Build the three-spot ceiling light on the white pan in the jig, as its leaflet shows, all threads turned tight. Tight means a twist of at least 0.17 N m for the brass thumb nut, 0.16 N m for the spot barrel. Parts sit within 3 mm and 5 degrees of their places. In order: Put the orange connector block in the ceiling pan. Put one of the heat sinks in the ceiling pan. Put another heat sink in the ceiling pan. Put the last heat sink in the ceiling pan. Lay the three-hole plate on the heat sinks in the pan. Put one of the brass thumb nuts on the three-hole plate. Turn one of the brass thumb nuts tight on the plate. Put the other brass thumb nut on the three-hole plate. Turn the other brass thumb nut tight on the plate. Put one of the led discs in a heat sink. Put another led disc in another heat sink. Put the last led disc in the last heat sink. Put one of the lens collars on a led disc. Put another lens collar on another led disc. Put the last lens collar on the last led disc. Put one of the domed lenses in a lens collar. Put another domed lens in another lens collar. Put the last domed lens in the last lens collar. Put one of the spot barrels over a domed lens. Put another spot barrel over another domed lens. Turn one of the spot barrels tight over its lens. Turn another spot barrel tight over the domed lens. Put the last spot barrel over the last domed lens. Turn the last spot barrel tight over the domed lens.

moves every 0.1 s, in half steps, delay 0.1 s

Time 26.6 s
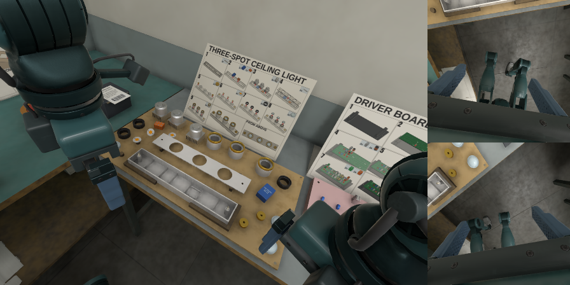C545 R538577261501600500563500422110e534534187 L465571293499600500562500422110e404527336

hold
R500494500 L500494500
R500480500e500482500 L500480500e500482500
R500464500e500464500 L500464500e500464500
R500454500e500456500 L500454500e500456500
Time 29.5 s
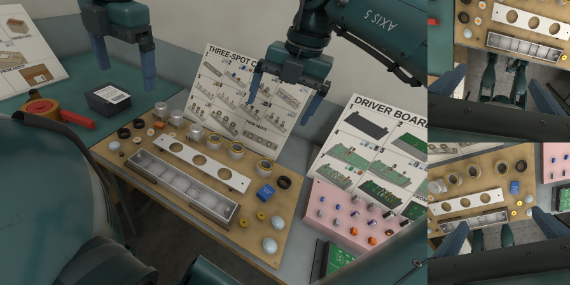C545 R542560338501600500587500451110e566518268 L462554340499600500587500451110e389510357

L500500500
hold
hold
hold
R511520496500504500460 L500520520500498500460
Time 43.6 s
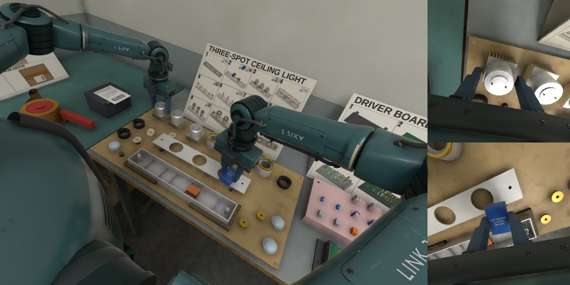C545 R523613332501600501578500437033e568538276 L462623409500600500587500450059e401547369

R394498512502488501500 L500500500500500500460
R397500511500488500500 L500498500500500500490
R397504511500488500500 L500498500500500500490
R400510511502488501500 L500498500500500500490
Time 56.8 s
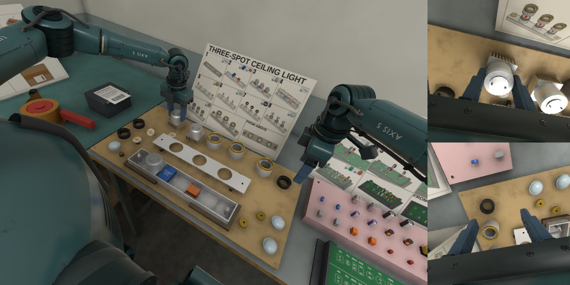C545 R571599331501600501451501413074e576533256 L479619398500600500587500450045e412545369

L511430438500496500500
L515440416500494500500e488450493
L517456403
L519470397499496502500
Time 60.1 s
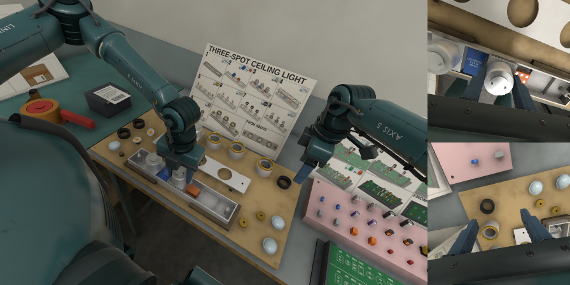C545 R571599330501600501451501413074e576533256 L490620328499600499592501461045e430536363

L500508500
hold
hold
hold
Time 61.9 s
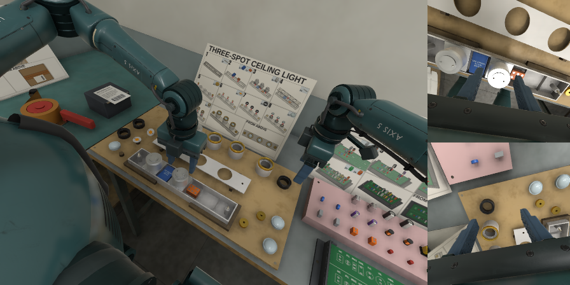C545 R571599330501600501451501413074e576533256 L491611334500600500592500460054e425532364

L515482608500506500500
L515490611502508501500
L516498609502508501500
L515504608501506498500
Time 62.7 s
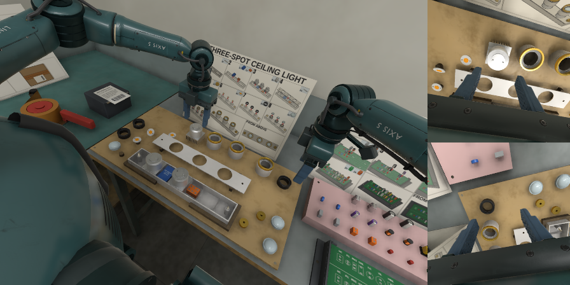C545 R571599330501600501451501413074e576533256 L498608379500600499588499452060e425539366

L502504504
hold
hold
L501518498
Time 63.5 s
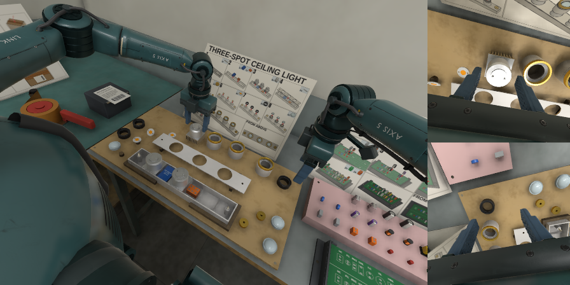C545 R571599330501600501451501413074e576533256 L499618381500600500587500450060e426544366

L500524500
L500514500
hold
hold
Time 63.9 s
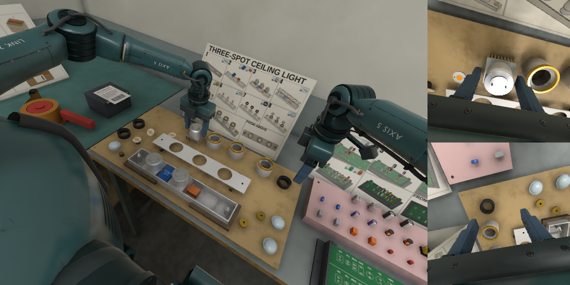C545 R571599330501600501451501413074e576533256 L498622381500600500587499451060e427546366

L500500500500500500460
L500500500500500500460
L500500500500500500460
L500500500500500500460
L500500500500500500490
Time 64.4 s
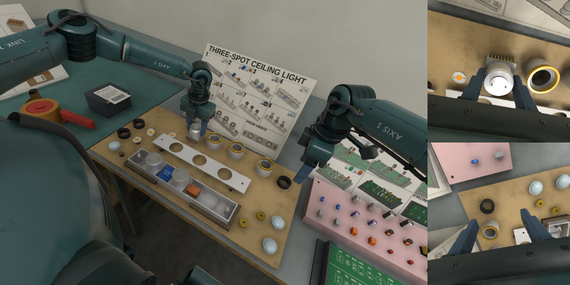C545 R571599330501600501451501413074e576533256 L499622381501600500587499451046e427546366

L500500500500500500490
L500500500500500500490
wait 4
L501476498
L502450491
L505426474
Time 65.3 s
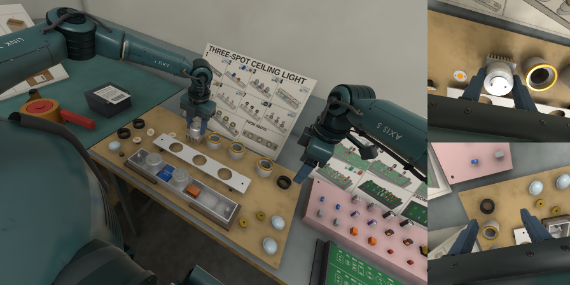C545 R571599331501600501451501413074e576533256 L499619381500600500587500451045e427545365

L510418453
L515426429
L520444413
L521462404
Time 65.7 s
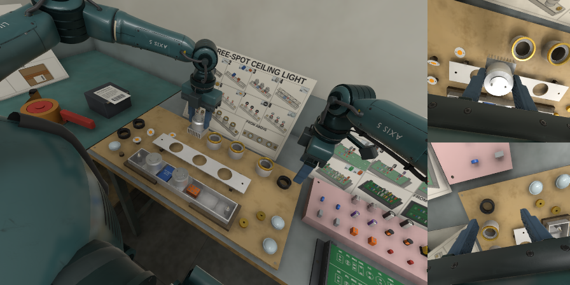C545 R571599330501600501451501413074e576533256 L501603368500600500587500451045e426536364

L521474398
L522484397497502500500e531476481
L524494393
L523506395
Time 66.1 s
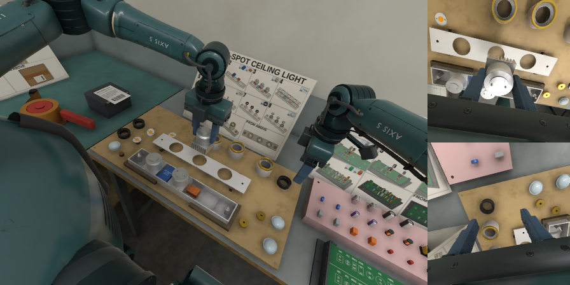C545 R571599330501600501451501413074e576533256 L505599346500600500587500450045e431530361

L521514398
L520530403
L520544413
L512552440
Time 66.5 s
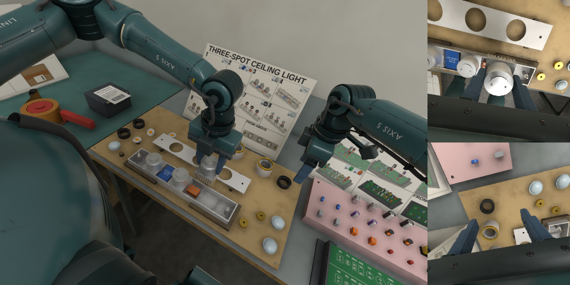C545 R571599330501600501451501413074e576533256 L510604324500600499587500450045e442529356

L506552465500502500500
L502532487
hold
L500498500
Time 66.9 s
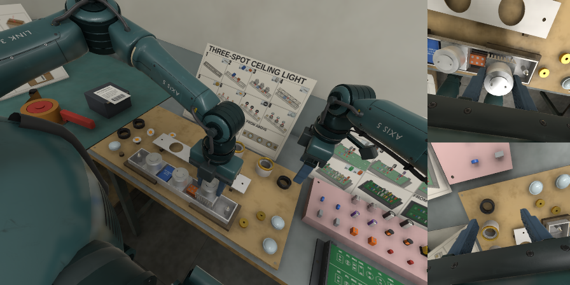C545 R571599330501600501451501413074e576533256 L511613317500600499586500449045e448534353

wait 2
L500502500
L500508500
L500510500
L500508500e501498498
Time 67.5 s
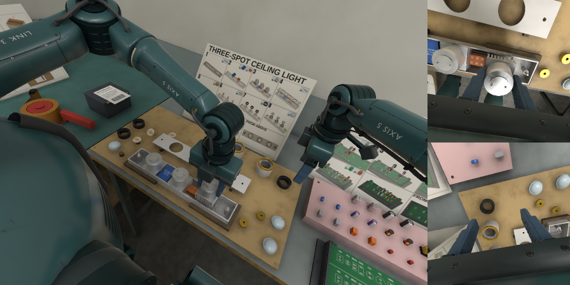C545 R571599330501600501451501413074e576533256 L511613317500600499586500449045e449535353

L500508500e501498498
L500508500e504502498
L500510500
L500510500
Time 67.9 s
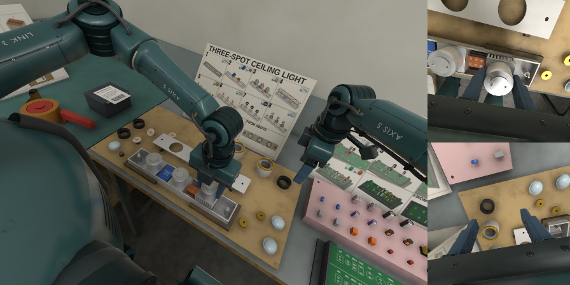C545 R571599330501600501451501413074e576533256 L511616317500600499586500449045e449535352

L500508500
L500508500
L500508500
L500508500
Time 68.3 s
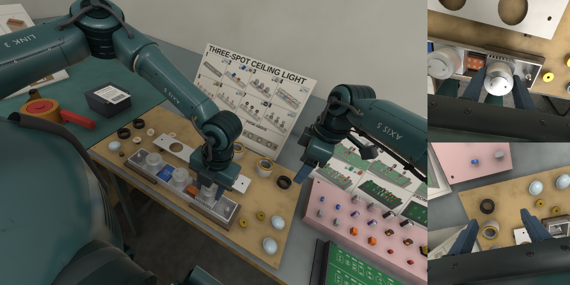C545 R571599330501600501451501413074e576533256 L511618317500600499586500449045e450536352

L499510502
L499510502
L500508500
L501506498
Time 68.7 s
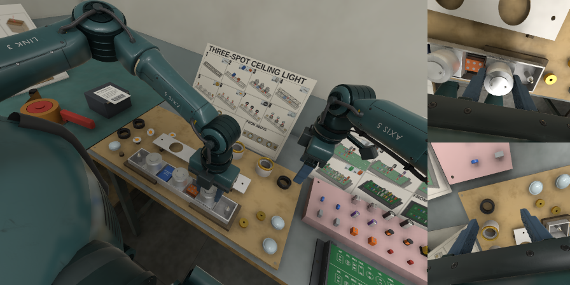C545 R571599330501600501451501413074e576533256 L511620317500600499586500449045e450538353

L500504500
hold
hold
hold
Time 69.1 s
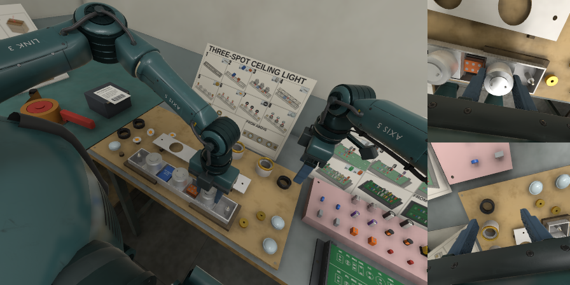C545 R571599330501600501451501413074e576533256 L511621317500600499586500449045e450538352

L500500500500500500510
L500500500500500500509
hold
hold
hold
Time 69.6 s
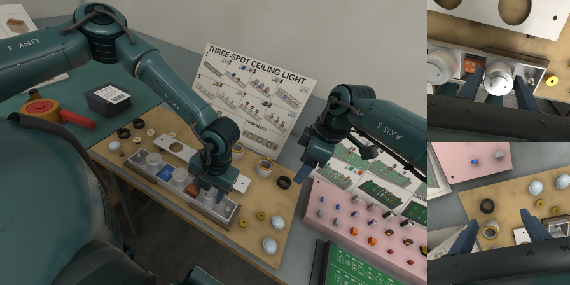C545 R571599330501600501451501413074e576533256 L511621317500600499586500449054e450538352

hold
L500486500
L500458500
L485442516
L459448545
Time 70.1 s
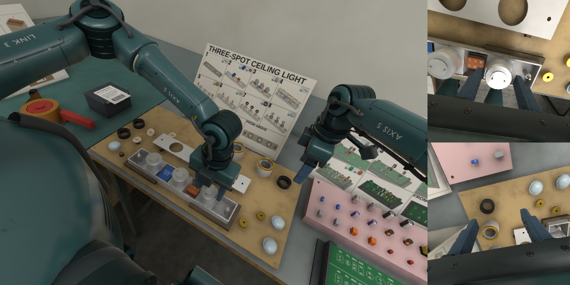C545 R571599330501600501451501413074e576533256 L511615317500600499586500449054e449536353

R485502506 L438460566500500500485
R459506515 L429470576
R433512523 L427476578e409480532
R414516529 L426482580
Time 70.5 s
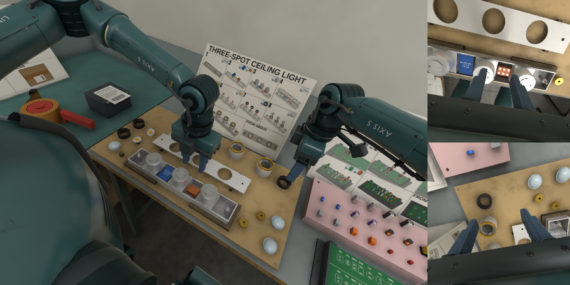C545 R565600333501600501451501413074e575533258 L497607332501600499586499449039e433530360

R402518532 L426482580
R398518534 L426484580
R398520534 L426486580
R398522534e461498566 L426486580e413500503
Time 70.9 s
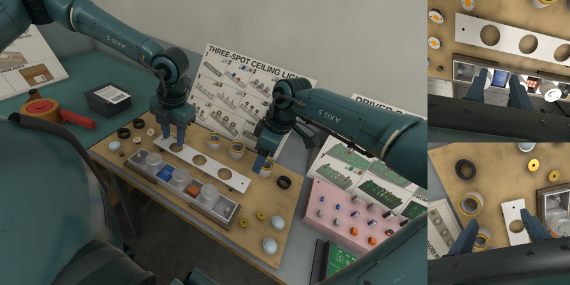C545 R544604340501600501451501413074e571533269 L481603350501600499586499449039e412529366

R398522534e456498567 L425488581e417500498
R399524532e451504566 L425488581e422506495
R401528533e448512564 L425490581502498501500e427510491
R402532532e444518563 L426490580e431510489
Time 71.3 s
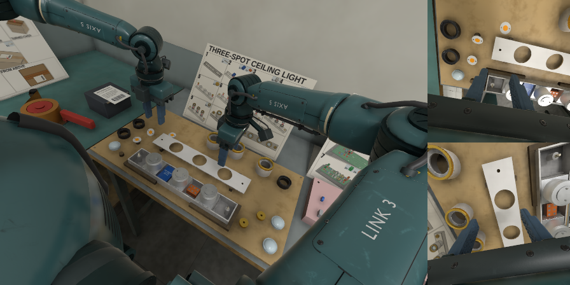C545 R521609347501600500451501413074e561533284 L465601368501600500586499449039e393530366

R417534528e448520554 L426492580e441512489
R437538521e457522541 L426492580e450510488
R462530514 L426496580
R484514505 L426498580
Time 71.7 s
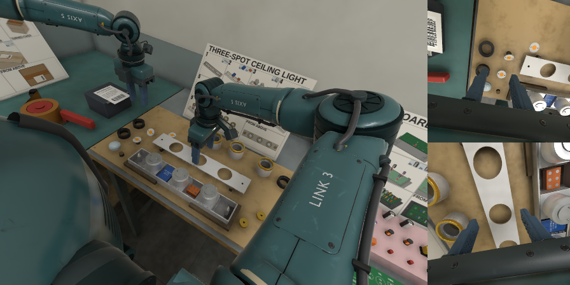C545 R504617353501600500451501413074e549538297 L449599386501600500586500450039e379532363

L433506570
L448512556
L467512538
L485506516
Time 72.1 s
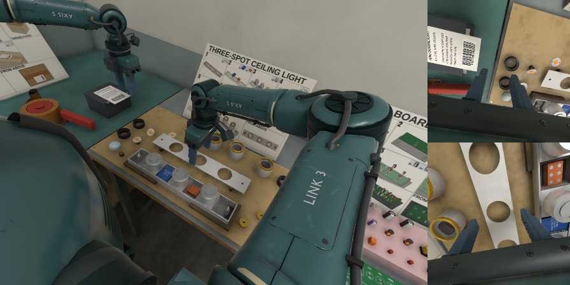C545 R503618353501600501451501413074e548539298 L436600400500600500587500450039e372536361

hold
L501500498
hold
hold
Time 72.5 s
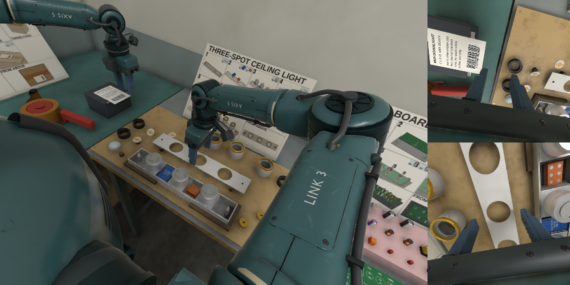C545 R503618353501600501451501413074e548539298 L435601402500600500587500450039e371537361

R500518500
R500534500
R500536500
R500526500
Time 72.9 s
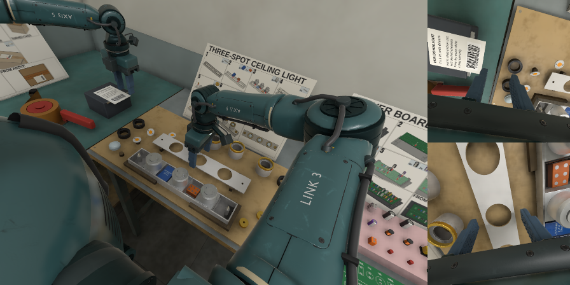C545 R504623353501600501451501413074e548541299 L435601402500600500587500450039e371537361

R500514500
hold
hold
R500500500500500500460
R500500500500500500460
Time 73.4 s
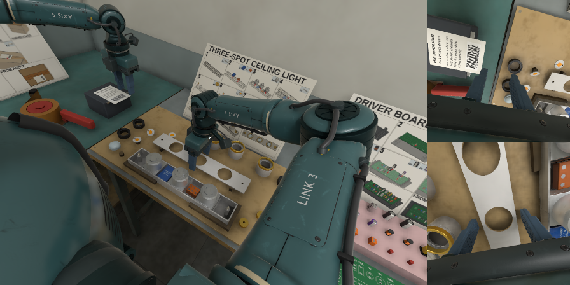C545 R504625353501600501451501413074e548543299 L435601401500600500587500450039e371537361

R500500500500500500460
R500500500500500500460
R500500500500500500490
R500500500500500500490
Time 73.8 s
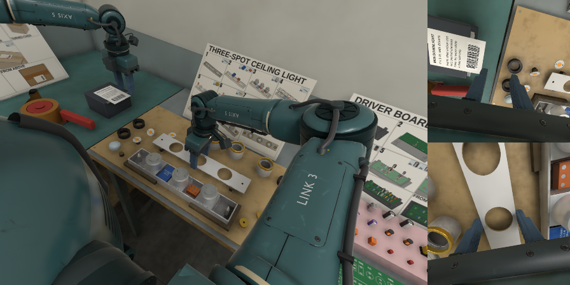C545 R504625353501600501451501413059e548543299 L435601401500600500587500450039e371537361

R500500500500500500490
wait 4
R498476499
R496450492
R483430470
R469430445
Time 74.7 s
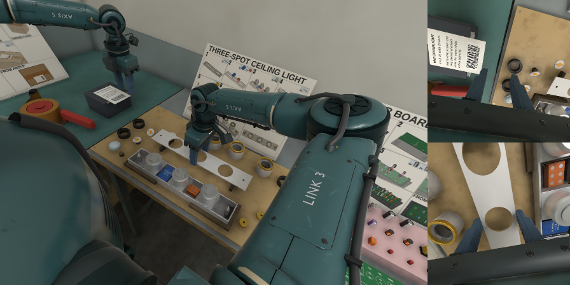C545 R503618352501600501451501413059e548540298 L435601402500600500587500450039e371537361

R459444425499500502500e512450477
R453468416499500502500e507460480
R459496427e502480491
R471516449e496498502
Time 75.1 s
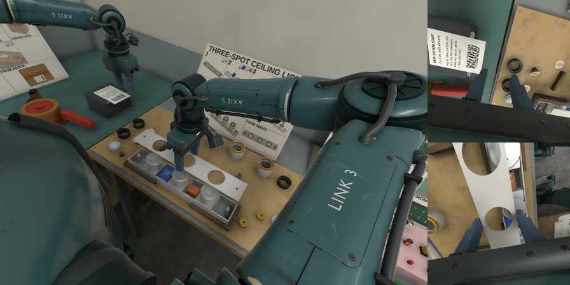C545 R493609335501600502451502413059e551530293 L435601401500600500587500450039e371537361

R485516474
hold
R500500497
hold
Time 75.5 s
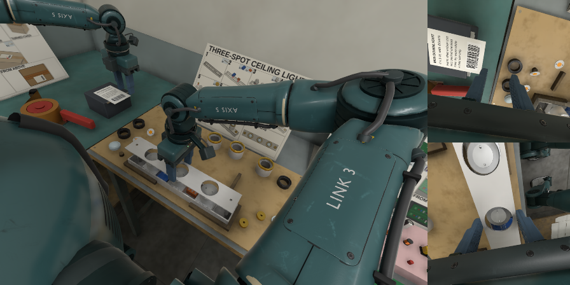C545 R491611330500600501451501413059e550529293 L435601401500600500587500450039e371537361

R500500500
R502504501
R502508501
R500510500
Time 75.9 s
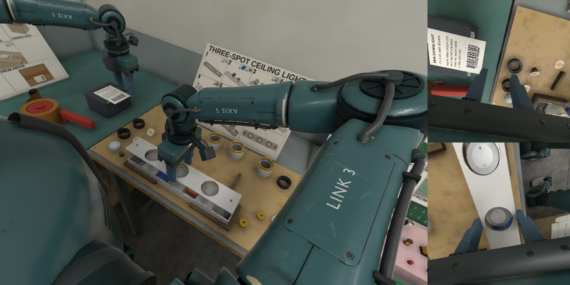C545 R491612330500600501451501413059e551530293 L435601401500600500587500450039e371537361

R498510499
R500508500
R499508502
R499510502
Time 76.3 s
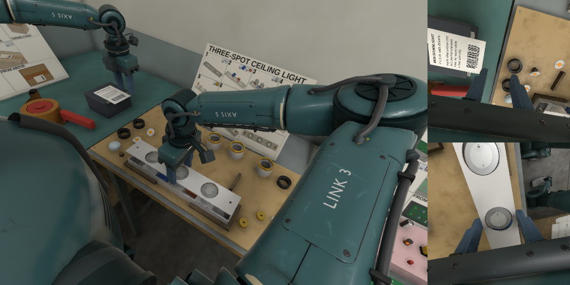C545 R491614330500600501451501413059e550531294 L435601401500600500587500450039e371537361

R500510500
R501510498
R501510498
R498510499
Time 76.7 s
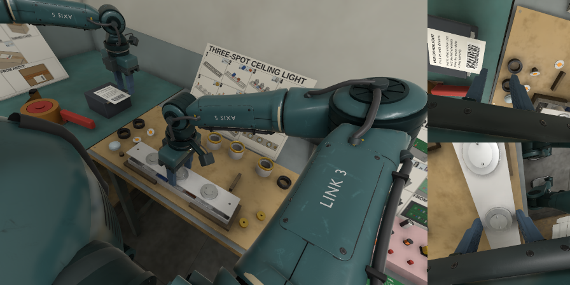C545 R491616330500600501451501413059e550532295 L435601401500600500587500450039e371537361

R500508500
R500508500
R500510500
R500510500
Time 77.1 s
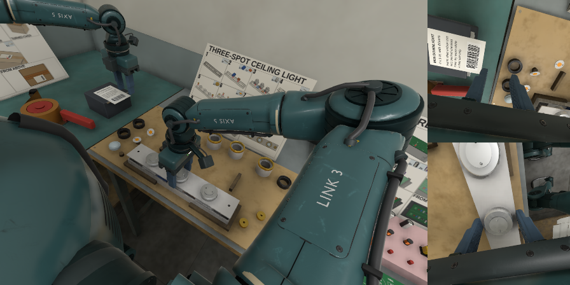C545 R491619330500600501451501413059e550533295 L435601401500600500587500450039e371537361

R500508500
R500508500
R500510500
R500510500
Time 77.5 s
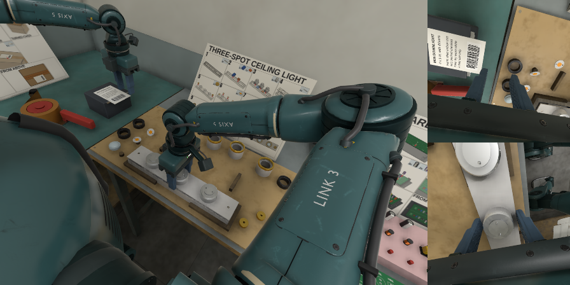C545 R491621330500600501451501413059e550535296 L435601401500600500587500450039e371537361

R500508500
R500504500
hold
hold
R500500500500500500510
